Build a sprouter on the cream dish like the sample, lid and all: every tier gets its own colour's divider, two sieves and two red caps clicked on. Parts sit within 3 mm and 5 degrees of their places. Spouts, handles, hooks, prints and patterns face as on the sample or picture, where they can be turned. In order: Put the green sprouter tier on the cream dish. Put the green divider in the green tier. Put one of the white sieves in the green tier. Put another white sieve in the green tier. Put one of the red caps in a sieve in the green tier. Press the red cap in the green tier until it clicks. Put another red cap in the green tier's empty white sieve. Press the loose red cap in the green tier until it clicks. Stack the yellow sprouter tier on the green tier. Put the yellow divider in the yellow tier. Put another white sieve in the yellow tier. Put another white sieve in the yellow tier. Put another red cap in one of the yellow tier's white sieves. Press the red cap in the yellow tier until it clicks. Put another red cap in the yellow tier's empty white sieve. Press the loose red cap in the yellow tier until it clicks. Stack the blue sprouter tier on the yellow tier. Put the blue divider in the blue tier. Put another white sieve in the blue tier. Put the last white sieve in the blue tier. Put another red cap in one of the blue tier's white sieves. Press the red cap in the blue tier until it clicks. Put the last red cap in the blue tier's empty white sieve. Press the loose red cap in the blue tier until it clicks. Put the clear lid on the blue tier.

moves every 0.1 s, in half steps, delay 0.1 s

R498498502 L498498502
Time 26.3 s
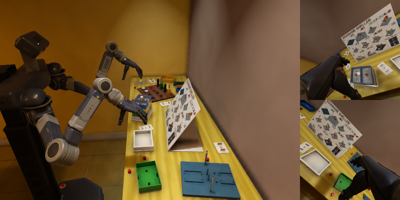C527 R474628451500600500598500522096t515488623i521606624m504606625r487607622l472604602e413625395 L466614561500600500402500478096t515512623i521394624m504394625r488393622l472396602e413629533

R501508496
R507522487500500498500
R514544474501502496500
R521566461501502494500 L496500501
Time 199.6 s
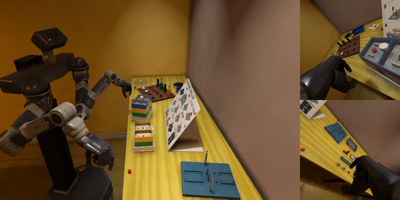C527 R449635387498597476600501493039t515509624i515584625m506543574r490540566l478539560e357621408 L453663596506600508441510420015t515475624i515432625m506456574r490460566l478461559e391658527

L512542595503478497500
L510544594503476497500
L513546593502478498500
L512548586504480499500
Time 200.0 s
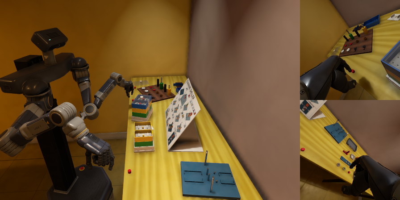C527 R449635387498597476600501493039t515509624i515584625m506543574r490540566l478539560e357621408 L456673617506599511456512411015t515475624i515432625m506456574r490460566l478461559e402662535

L509550572505482497500
L507546553502486498500e511514523
L502536529e504508511
L500526510500498498500
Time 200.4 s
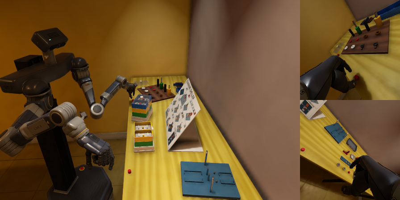C527 R449635387498597476600501493039t515509624i515584625m506543574r490540566l478539560e357621408 L457683631504599513467514407015t515475624i515432625m506456574r490460566l478461559e405666541

L500514500
hold
hold
hold
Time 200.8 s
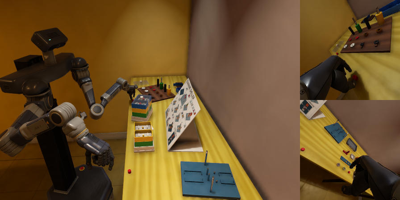C527 R449635387498597476600501493039t515509624i515584625m506543574r490540566l478539560e357621408 L457686631505599513468514406015t515475624i515432625m506456574r490460566l478461559e404667541

hold
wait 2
L499510506
L499520506500502502500
L499522506
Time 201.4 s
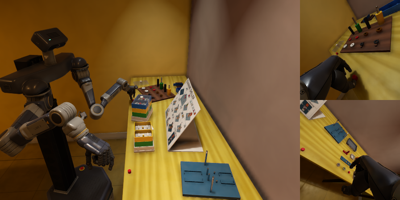C527 R449635387498597476600501493039t515509624i515584625m506543574r490540566l478539560e357621408 L457688632504599513467514407015t515475624i515432625m506456574r490460566l478461559e403668541

L499520504t500496500i500504500
L500514502t500495500i500505500
L498508502t500495500i500505500
L498504502t500495500i500505500
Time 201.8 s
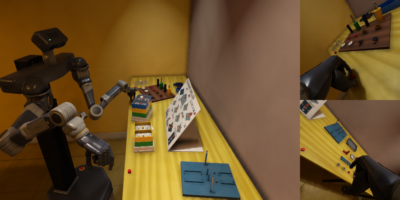C527 R449635387498597476600501493039t515509624i515584625m506543574r490540566l478539560e357621408 L457691632504599513467514407009t515470624i515436626m506456574r490460566l478461559e401669542

Lt499496500i500505500
Lt499496500i500505500
Lt500498499i500503499
Lt501493498i501507498m500500498r500500499l501500499
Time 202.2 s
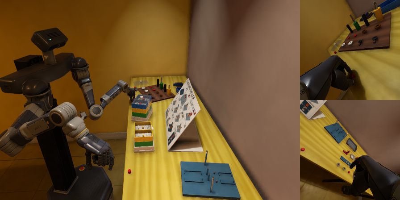C527 R449635387498597476600501493039t515509624i515584625m506543574r490540566l478539560e357621408 L457691632504599513467514407005t515468625i515439626m506456574r490460566l478461559e401669542

Lt502488496i502512496m500500497r500500497l501500497
Lt502487496i502512496
Lt501486496i502513496m500500497r500500497
Lm500500497r500500497l501500498
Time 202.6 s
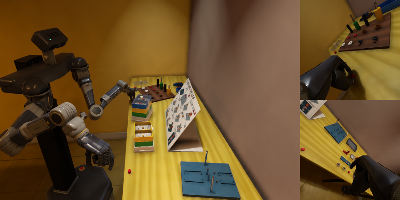C527 R449635387498597476600501493039t515509624i515584625m506543574r490540566l478539560e357621408 L457691632504599513467514407004t516467624i516441626m507456571r490460563l479461556e401669542

Lm500500497l501500498
L498498502t501487496m500500497r500500497l500500498
L497482495500502500500m500500497r500499497l500500498
L497464485500506500500
L495450458500514500500i502513495m500500497r500499497l500499498
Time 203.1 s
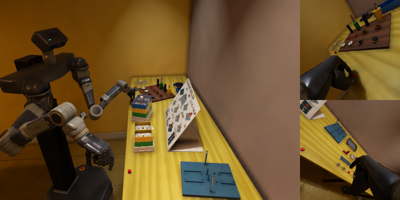C527 R449635387498597476600501493039t515509624i515584625m506543574r490540566l478539560e357621408 L457689631504599513466514407004t516467624i516440626m507456567r490460559l479460554e402668541

L490442432498522500500
L487440419498528500500e463482463
L486442415500530500500m500499498r500499499l500499499e459482462
L488446414500532502500e458484466
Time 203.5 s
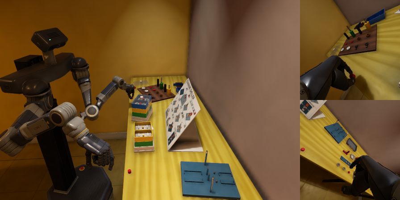C527 R449635386498597476600501493039t515509624i515584625m506543574r490540566l478539560e357621408 L456676615507599512450514415004t516467624i516441625m507456565r490459557l478459552e393665533

L488448414500532502500e457482470
L488450414498530502500m500500499r500498499
L487450411498530500500
L489450410500532500500
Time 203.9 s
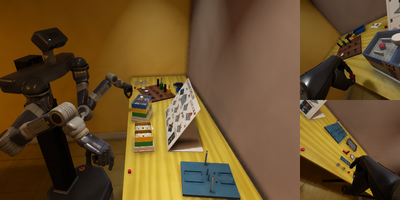C527 R449635387498597476600501493039t515509624i515584625m506543574r490540566l478539560e357621408 L454666598509599511433514427004t516467624i516441625m507455563r490458556l478459551e386662528

L491452408500532502500
L495456409498532502500e469472475
L500460408498534500500e468472477
L502464404500534500500e471472483
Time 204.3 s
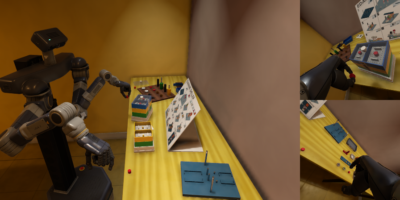C527 R449635387498597476600501493039t515509624i515584625m506543574r490540566l478539560e357621408 L453654574511599508416514448004t516467624i516441625m507455563r490457556l478459551e376656522

L505468403500536502500
L511474404500536502500
L517480403498536500500
L521484402498536500500e490480490
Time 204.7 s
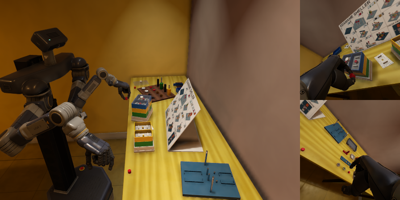C527 R449635387498597476600501493039t515509624i515584625m506543574r490540566l478539560e357621408 L455648552512599505405513473004t516467624i516441625m507455563r490457556l478459551e372651520

L525488403500536500500e494478489
L529494404498536500500
L533500405498536500500
L538506408498536500500
